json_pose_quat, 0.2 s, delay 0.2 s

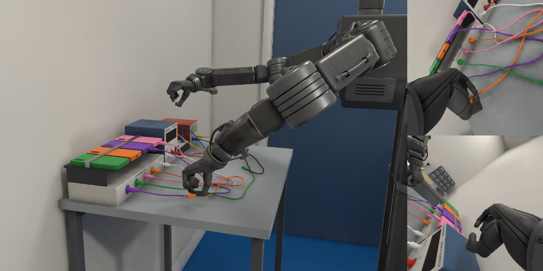R 664 -122 1030, 33 54 -77, 17 77 61, 7, tips 15 26 90, 15 53 92, 6 36 62, -9 34 55, -18 33 50. L 464 256 849, 9 15 -98, -93 38 -3, 0, tips 14 -32 90, 16 -45 92, 6 -37 56, -9 -35 49, -18 -34 45. Base. Camera 178 1184 1255, 27 -93 -24, -96 -28 1
{"right": {"position": [0.664, -0.122, 1.030], "rotation": [0.134, 0.137, 0.931, 0.310], "gripper": 0.007, "thumb": [0.015, 0.026, 0.090], "index": [0.015, 0.053, 0.092], "middle": [0.006, 0.036, 0.062], "ring": [-0.009, 0.034, 0.055], "little": [-0.018, 0.033, 0.050]}, "left": {"position": [0.464, 0.256, 0.849], "rotation": [0.081, -0.557, 0.826, 0.038], "gripper": 0.000, "thumb": [0.014, -0.032, 0.090], "index": [0.016, -0.045, 0.092], "middle": [0.006, -0.037, 0.056], "ring": [-0.009, -0.035, 0.049], "little": [-0.018, -0.034, 0.045]}, "base": [0.000, 0.000, 0.000]}

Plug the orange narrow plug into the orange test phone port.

{"right": {"position": [0.664, -0.122, 1.029], "rotation": [0.134, 0.137, 0.931, 0.311], "thumb": [0.014, 0.026, 0.091], "index": [0.014, 0.054, 0.092], "little": [-0.018, 0.033, 0.049]}, "left": {"position": [0.515, 0.227, 0.875], "rotation": [0.083, -0.337, 0.938, 0.014], "thumb": [0.014, -0.035, 0.089], "index": [0.017, -0.041, 0.090], "middle": [0.006, -0.038, 0.056], "ring": [-0.009, -0.035, 0.050], "little": [-0.018, -0.034, 0.046]}}
